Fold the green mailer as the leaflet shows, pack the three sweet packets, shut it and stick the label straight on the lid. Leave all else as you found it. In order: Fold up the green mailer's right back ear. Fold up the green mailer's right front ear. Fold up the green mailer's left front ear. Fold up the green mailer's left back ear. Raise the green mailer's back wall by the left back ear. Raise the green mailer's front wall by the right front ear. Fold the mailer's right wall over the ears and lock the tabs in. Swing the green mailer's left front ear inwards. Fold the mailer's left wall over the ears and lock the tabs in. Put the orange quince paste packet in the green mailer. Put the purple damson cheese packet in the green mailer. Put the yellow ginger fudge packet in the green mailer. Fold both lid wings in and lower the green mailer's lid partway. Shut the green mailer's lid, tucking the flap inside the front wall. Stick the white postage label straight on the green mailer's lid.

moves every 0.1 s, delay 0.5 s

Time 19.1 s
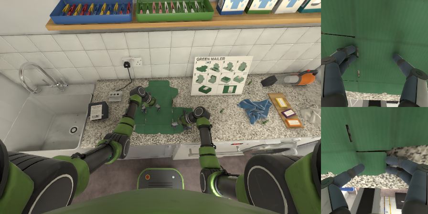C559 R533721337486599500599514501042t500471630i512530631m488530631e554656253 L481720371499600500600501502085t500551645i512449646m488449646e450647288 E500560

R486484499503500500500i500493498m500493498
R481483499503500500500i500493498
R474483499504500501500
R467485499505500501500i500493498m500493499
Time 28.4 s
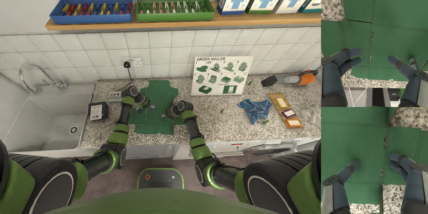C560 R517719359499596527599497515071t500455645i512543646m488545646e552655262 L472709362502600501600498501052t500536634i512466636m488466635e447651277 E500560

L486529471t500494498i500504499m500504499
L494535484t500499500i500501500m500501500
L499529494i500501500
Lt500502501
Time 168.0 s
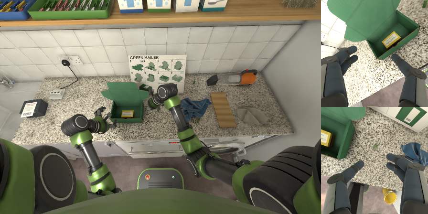C560 R497680358502593538587480545051t500467645i512535646m488535646e543652271 L425671336500566576567556452075t500547646i512454647m488455647e453654231 E500560

R581500527510487496500 Lt500486497i500511498m500511498
R581500528511488496500 Lt500497500i500502500m500502500
R577500527511490496500 Lt500503501m500497501
R556500518508493497500
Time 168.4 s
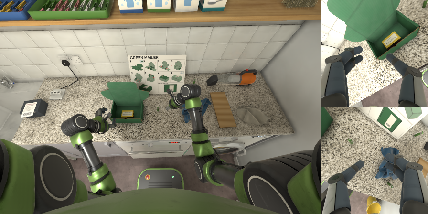C560 R524679363498587550576469556049t500467646i512533647m488533647e551654265 L425671336500566576567556452053t500536645i512465647m488466646e453654231 E500560

R531499510
hold
R502499500501500499500
hold
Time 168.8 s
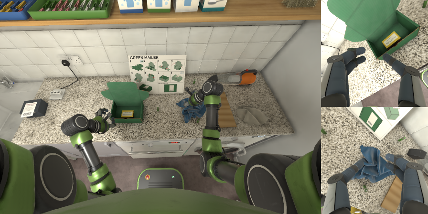C560 R550679373493580559566459563050t500466646i512533647m488533646e556654268 L425671336500566576567556452040t500529644i512471646m488472646e453654231 E500560

hold
B500503500
B501511500
B503524500
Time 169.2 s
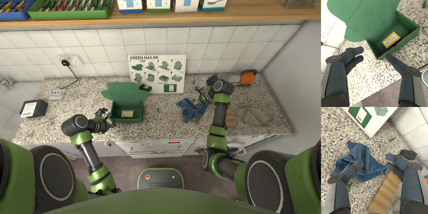C560 R561679376492577563562455564050t500466646i512533647m488533646e559653271 L425671336499566575567556452049t500534646i512468646m488467647e453654231 E500560

B504536500
B505546501
B506553501
B507558501
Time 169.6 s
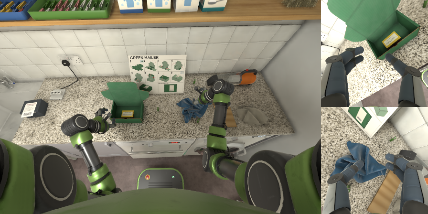C560 R560679377492577563562454563050t500466646i512533647m488533646e559653271 L425671336499566576567557452049t500534646i512468646m488467647e453654231 E500560

B506560500
B506559500
B506554500
B506548501
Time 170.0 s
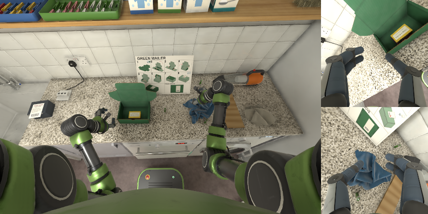C560 R559679377492577563562454564050t500466646i512533647m488533646e561653271 L424671336499566576567557452049t500534646i512468646m488467647e454654231 E500560

B504540501
B503529500
B502517500
hold
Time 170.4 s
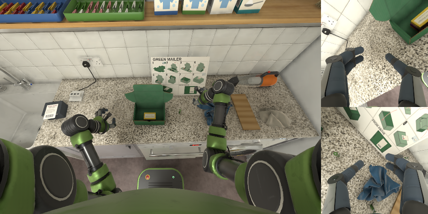C560 R561679377492577563562454563050t500466646i512533647m488533646e563653271 L425671336500566575567556452049t500534646i512468646m488467647e457654231 E500560

hold
hold
hold
hold
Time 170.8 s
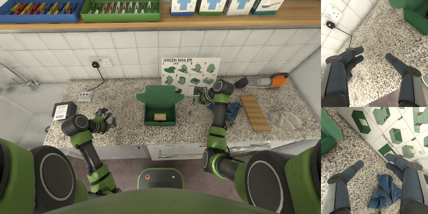C560 R562679376493577563562454563050t500466646i512533647m488533646e563653271 L426672335500566575567556451049t500534646i512468646m488467647e456654231 E500560

hold
Rt500501500i500498500m500499500 L505504518498501499500t500498499m500501499
Rt500505499i500496499m500496500 L514507537496503499500t500495499i500503500m500504499
Rt500502500i500498500m500499500 L522509553494504499500t500498500i500501501m500502500
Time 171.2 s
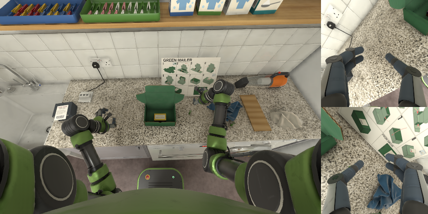C560 R560679377492577563563455563050t500466646i512533647m488533646e558653271 L425671336499566576567557452049t500534646i512468646m488467647e452654231 E500560

Rt500506499i500495499m500496499 L524510558493504499500t500495499i500504500m500504500
Rt500499500i500501500m500499500 L525510559493504499500t500501500i500500501m500500501
R497499499i500501500 L525510558493505499500
R483499498m500501501 L527510556493505499500i500499500
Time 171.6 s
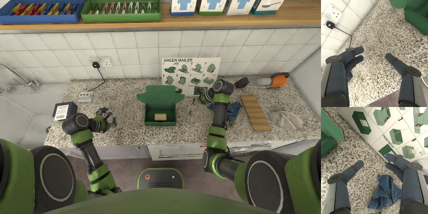C560 R561679377492577563562454563049t500466646i512532647m488533646e560653272 L426672339500566575567556451048t500533645i512468646m488468646e453655232 E500560

R467498498499499500500 L531509553492505499500m500499500
R455498499498499500500 L541507542493504499500
R450498500498498500500 L549504529495503499500
R449499500 L553502515
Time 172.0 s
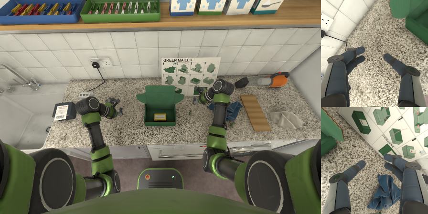C560 R561679377492577563562454563042t500470645i512529646m488530646e559653271 L433676357504572569565551444042t500530645i512470647m488470647e444656248 E500560

R450499499 L552500505
R456499498 L546499500
R464499498 L537499498
R477499498 L524499498
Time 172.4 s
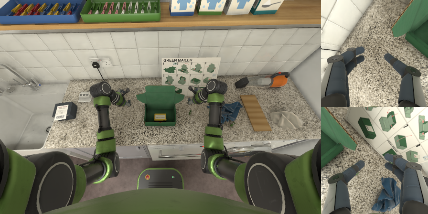C560 R551679376492578562562455565045t500468645i512531647m488531647e558653271 L445679374508578562562545436045t500532645i512469647m488469647e441654267 E500560

R488499499500500500500
hold
hold
hold
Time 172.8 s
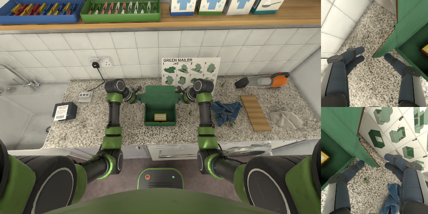C560 R535679377491578561561455565046t500468645i512531647m488531647e554653271 L461679376508579561562544435045t500532645i512469647m488469647e444653271 E500560

hold
L500499499
hold
L501499499
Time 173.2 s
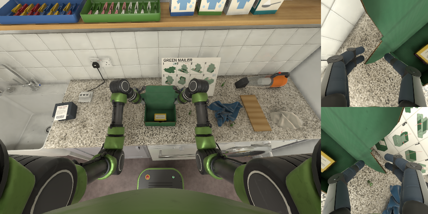C560 R530679376492579561561456565046t500468645i512531647m488531647e553653271 L465679376509579561562544435045t500532645i512469647m488469647e446653271 E500560

hold
L501499499
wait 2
R502499498498501501500t500504501i500495500m500494500 L502498499498500500500t500496501i500505500m500505500
R504499497496501501500 L503498498496499499500
R505499497497502501500t500504500i500495500 Lt500496500i500505500m500506500
R504500496498502501500t500506500i500495500m500494500 L501499497498498499500t500495500i500505500m500506500
R502500495499502502500t500506500i500495500m500494500 L499499495499498499500t500494500i500505500m500506500
R501500493499502502500i500495500m500494500 L499499493500498498500i500505500m500506500
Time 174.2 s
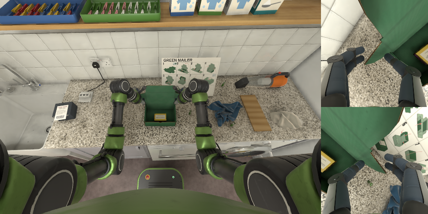C560 R530679376491579561561456566045t500468645i512531647m488531647e553653271 L466679376509578561562544435045t500532645i512469647m488469647e445653271 E500560

R500499492500502502500t500505500i500495500m500494500 L499499492500498498500t500495500i500505500m500506500
R500499491500502501500t500506500i500495500m500494500 L499499491500498498500t500494500i500505500m500506500
R500500490500502501500t500506500i500495500m500494500 L500500490500498499500t500494500i500505500m500506500
R500501489500502501500t500506500i500495500m500498499 L500500489500498499500t500495500i500505500m500503500
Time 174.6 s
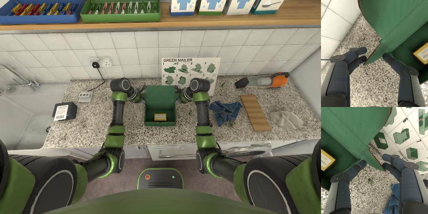C560 R532679376492581559563459566033t500474646i512525647m488524647e553653272 L466679376509580559563541434033t500526646i512475647m488476647e446652272 E500560

R499501488500502502500t500506500i500495500m500500499 L501501488500498499500t500494500i500505500m500500499
R498500486500502502500t500506500i500495500 L502500486500498498500t500494500i500505500
R497501485500502502500t500503500i500495500 L503501485499498498500t500494500i500505500
R496501485500503502500t500499500i500495500 L504501485499497498500t500500499i500505500
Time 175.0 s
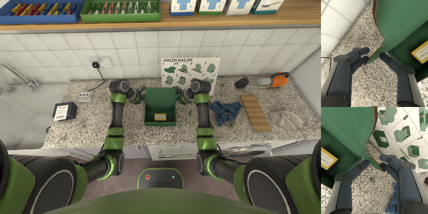C560 R532679374491581559565460564021t500481646i512519647m488518647e553653270 L466679374509580559566539436021t500519646i512481647m488482647e445653270 E500560

R494501487499507505500i500495500m500499500 L505501487499493495500i500505500m500501500
R493502489498512508500i500495500 L507502489499488491500i500505500
R493501491498515511500i500495500 L507501491499485489500t500501500i500505500
R493501492498517512500t500505498i500498499m500496498 L507501491498483488500t500497499i500503498m500505498
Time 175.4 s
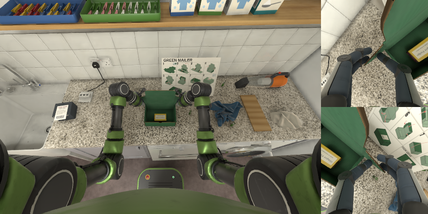C560 R532680370491581559567462563012t500487646i512513647m488519647e553654266 L466679370509580559568538437012t500513646i512487647m488481647e445654266 E500560

R494501493499516512500t500513494i500493496m500489496 L507501493499484488500t500488496i500507496m500512496
R494500494500516512500t500520490i500488493m500482493 L506501494499484488500t500481491i500512493m500518493
R494500494500515512500t500522488i500485492m500477491 L506500495500485488500t500479488i500515492m500522491
R494499495500515511500t500519490i500485492m500478491 L506500495500485489500t500481489
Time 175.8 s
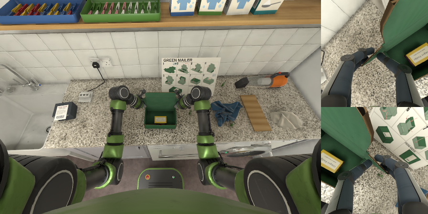C560 R530680366492581558575467557011t500486646i512508647m488520647e554655262 L468680366509581559575533443011t500514645i512492647m488479647e445655262 E500560

R494500495500515511500t500517491i500484491m500482492 L505500495500485489500t500483491i500516492m500518493
R494500496500515511500i500483491m500484494 L506500496500485489500i500517491m500516494
R493500496500515512500t500516492m500484494 L506500496500485488500
R493500497500514512500t500515492i500482490 L507500497500486488500
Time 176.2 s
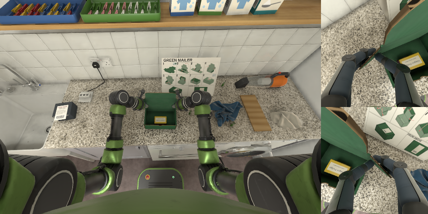C560 R528681364492581559588478542002t500492643i512504645m488517646e554656257 L470680364509580559588521457001t500508643i512496645m488483646e445656257 E500560

R492500497500514512500 L507499497500486488500
R492500497500514511500 L508499497500486489500t500485492i500519490m500513495
R492500497500514511500i500480489m500487495 L508499497500486489500
R491500497500514511500 L508500497500486489500i500520489
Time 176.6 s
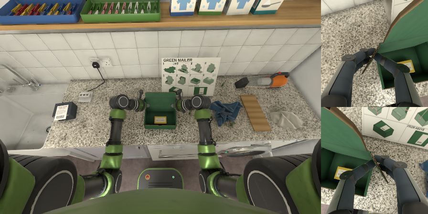C560 R526681363492580560596490527000t500494642i512505645m488514645e554656252 L472681363508580560596510473000t500506642i512496645m488486645e445656252 E500560

R491501496501514512500i500479488 L508501497501486488500
R491501496501514512500 L509501497501486488500i500522488m500511496
R491502495502513512500t500514493i500477487m500489496 L509502496502486488500
R491503495502512512500 L509503495502487488500
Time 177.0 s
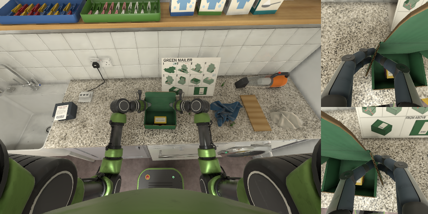C560 R525681363492579560599502510000t500494642i512506645m488512644e555656248 L473681363508579561599497490000t500506642i512495645m488488644e444656247 E500560

R491507491505509509500 L508507491505491491500i500524487m500509497
R493511487508505506500 L506511487508495494500
R495516483511500502500 L504515483511500498500t500485492i500522488m500508497
R497520481512496500500t500517490i500482492m500488495 L502519482512505500500t500483491i500518492m500512495
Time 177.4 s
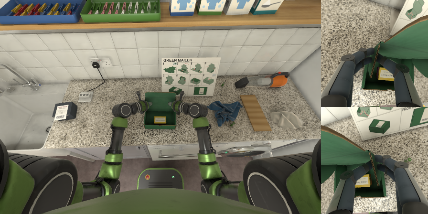C560 R523681362492578562599515493000t500494642i512507645m488511644e555656243 L475681362508578562599485507000t500506642i512493645m488489644e444656243 E500560

R499525481512490497500 L500524482513511503500
R501530483513485494500 L498529483513515506500
R503532485513482492500 L496531485513518508500
R504530488512482492500 L496529488512518508500
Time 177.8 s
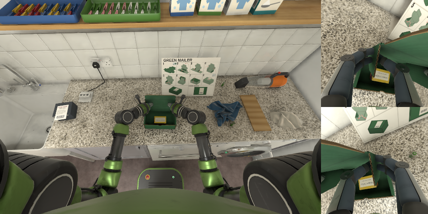C559 R522683361492573568596525484000t500494643i512508645m488511644e556656237 L476683361508573568595475516000t500506642i512493645m488490644e443656236 E500560

R503521492508486494500 L497520492509514506500t500485491i500520491
hold
hold
hold
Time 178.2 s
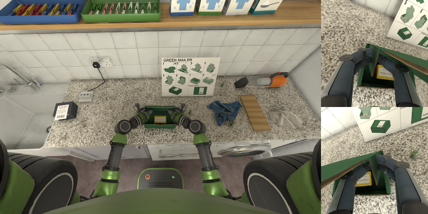C559 R522689355487562577597523498000t500495642i512508645m488511645e558654228 L476689355513562577597477502000t500505642i512492645m488489645e442654228 E500560

hold
hold
L500500500500500500500
hold
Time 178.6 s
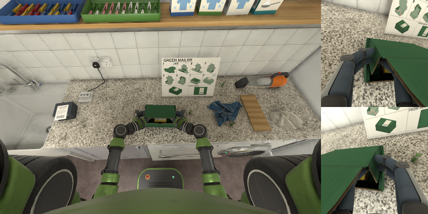C559 R523694352480556581598516513000t500494643i512508645m488510645e556653224 L475695352520555581598483487000t500506643i512493645m488490645e444653224 E500560

hold
hold
Lt500489495i500511496m500507497
Lt500498499i500502499m500501499
Lt500501500i500499500m500499500
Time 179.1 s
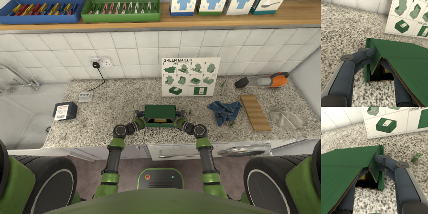C559 R523695352480556581598516513000t500494643i512508645m488510645e556653224 L475695352520555581598483487000t500507643i512493645m488490645e444653224 E500560

Lt500502500i500498500m500497500
R500503499500499500500 Lt500503500i500497500m500497500
Lt500507500i500492500m500493500
Lt500513501i500486500m500490501
Lt500512502i500488501m500492502
hold
Lt500504501i500497501m500498501
L499497495m500499500
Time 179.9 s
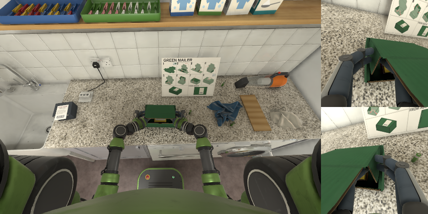C560 R523695351480555581598516513000t500494643i512508645m488510645e556653224 L475695352520555581598483487004t500510643i512490645m488487645e444653224 E500560

L497490485499501500500m500499500
L491483475500504506500t500501500
L479479470503512521500
L471478472506519536500
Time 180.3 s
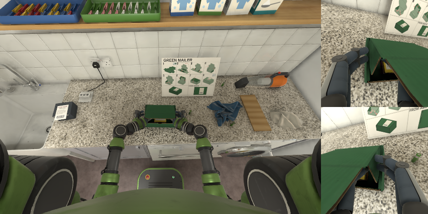C560 R523695351480555581598516513000t500494643i512507645m488510645e556653224 L475695352520555581598483487027t500522645i512478646m488478647e444653224 E500560

L471479477507523546500
L477480484508525550500
L484481488508526551500
L490481492508526552500
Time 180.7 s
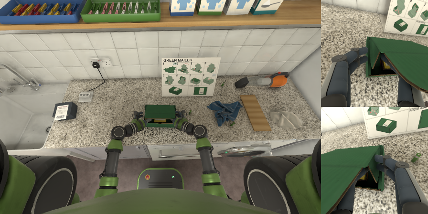C560 R523695351480555581598516513000t500494643i512507645m488510645e556653223 L473692346521556580598487484029t500523645i512477647m488477647e444652220 E500560

L494480494508526552500
L496480495508526552500
L497480495508525551500
L500483496508522545500
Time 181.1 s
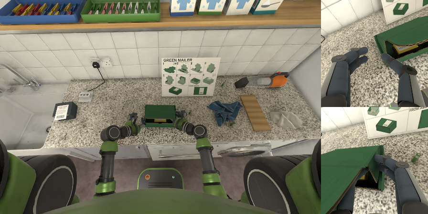C560 R523695351480555581598516513000t500494643i512507645m488510645e556653224 L464685339513557581585536461029t500524645i512477647m488477647e446650215 E500560

L508488497505515530500
L520494498503507515500
L536498497502502505500
L548501496
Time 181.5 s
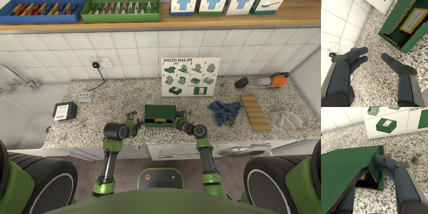C560 R523695351480555581598516513000t500494643i512507645m488510645e556653224 L462679337505555584536577447029t500524645i512477647m488477647e440651216 E500560

L557501496502500500500
L559501497
L560500498
L552500498
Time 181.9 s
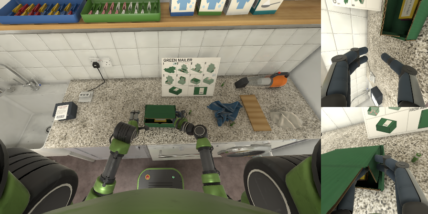C560 R523695351480555581598516513000t500494643i512507645m488510645e556653224 L466675336502551586500586449029t500524645i512477647m488477647e434651219 E500560

L535500498
hold
hold
L501499500
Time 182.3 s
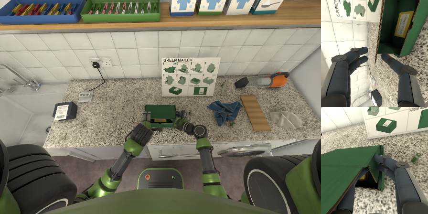C560 R523695351480555581598516513000t500494643i512507645m488510645e556653224 L483675335501549587499587451029t500524645i512477647m488477647e430653229 E500560

hold
R500500500500500500500
hold
hold
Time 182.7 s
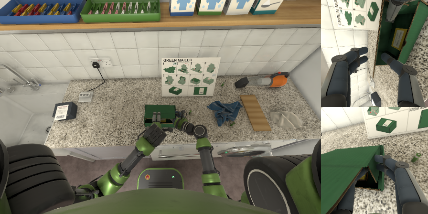C560 R523695351480555581598516513000t500494643i512507644m488510644e556653224 L494675335501549587500587451029t500524645i512477647m488477647e433655237 E500560

hold
R500500499500500500500
hold
L500500499
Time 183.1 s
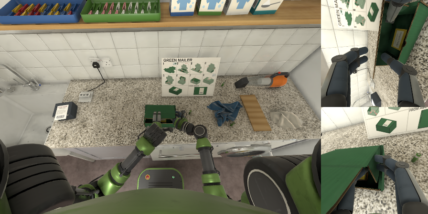C560 R523695351480555581598516513000t500494643i512507644m488510644e556653223 L495675335501549587500587451029t500524645i512477647m488477647e434655237 E500560

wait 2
Rt500510495i500490497m500494498 Lt500496500i500505500m500505500
Rt500501500i500499500m500499500
Rt500499500i500501500m500501500 Lt500496500i500505500m500505500
Rt500498500i500503500m500503500 Lt500496500i500505500m500505500
Rt500497500i500504500m500504500 Lt500496500i500505500m500505500
Rt500491500i500509500m500508500 Lt500496500i500505500m500505500
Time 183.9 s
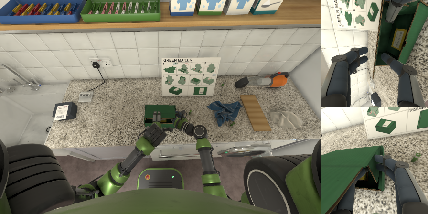C560 R523695351480555581598517513000t500494643i512507645m488510644e556653223 L495675335502549587500587451029t500524645i512477647m488477647e434655237 E500560

R500499500t500482501i500517501m500516501 Lt500496500i500505500m500501500
Rm500513501 Lt500496500i500502500
Rt500488501i500511501m500509501 Lt500496501i500499500m500499500
Lt500496501i500499500
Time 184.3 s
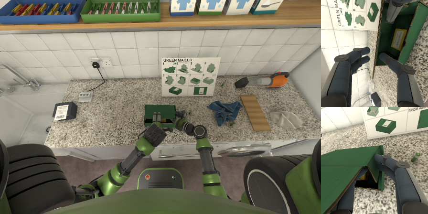C560 R523695351480555581598517513001t500491644i512509645m488511645e556653223 L495675335502549587500587451021t500520645i512482647m488482647e434655237 E500560

Lt500495500
Rt500499501 Lt500494500
Lt500498499i500502499m500501499
Lt500494497i500507498m500506498
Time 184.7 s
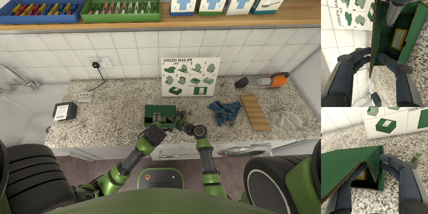C560 R523695351480555581598517513030t500477644i512523646m488524646e556653223 L495675335502549587500587451011t500515645i512486647m488485647e434655237 E500560

Lt500487493i500513495m500513496
Lt500480488i500519492m500519493
Lt500480488i500519491m500518492
Lt500481489i500518492
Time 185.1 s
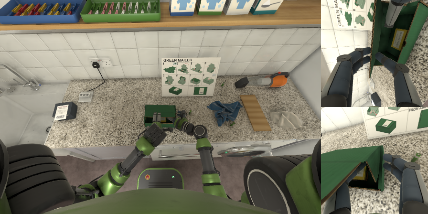C560 R523695351480555581598517513039t500471645i512527646m488527646e556653223 L495675335502549587500587451007t500509646i512485647m488485647e434655237 E500560

R501496494499499499500 Lt500482489
R504490483
R517485474498499499500
R542482472
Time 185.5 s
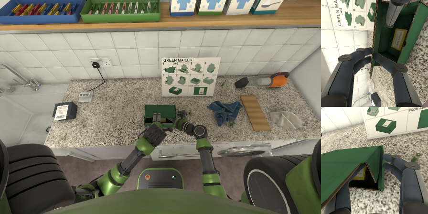C560 R523695351480555581598517513039t500471646i512527646m488527646e556653223 L495675335502549587500587451000t500504643i512490646m488489646e434655237 E500560

R555483489494499497500
R552487520484498493500
R536492552473497488500t500510498
R515497575466498484500t500522498 L495502500499499501500
R489501582465499482500t500528497
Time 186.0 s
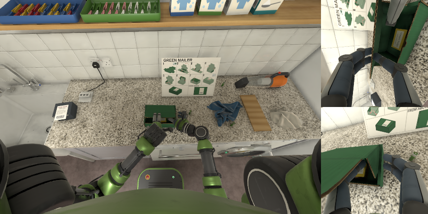C560 R525692347480556580598516514039t500471646i512527646m488527646e555652219 L495675335502549587500587451000t500504643i512490646m488489645e434655237 E500560

R463502576467499483500t500531496 Li500521489
R441504562471500485500t500534495
R426504547476501487500t500534494
R416506532482501490500t500526493 Li500529487m500513494
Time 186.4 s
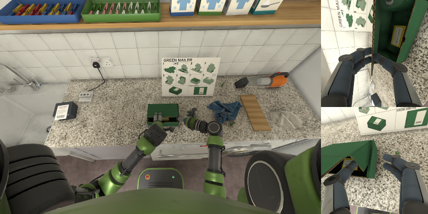C559 R539688350480568571598513516059t500451647i512527646m488527646e551654229 L496675336503548587500587452000t500503642i512488647m488490646e435655239 E500560

R409509519489501492500t500522494 Lt500482489i500528488m500511495
R418515509t500511496 Lt500479488m500508497
R445525501498501495500t500503499 Lm500512495
R471537494t500499501 Li500514494
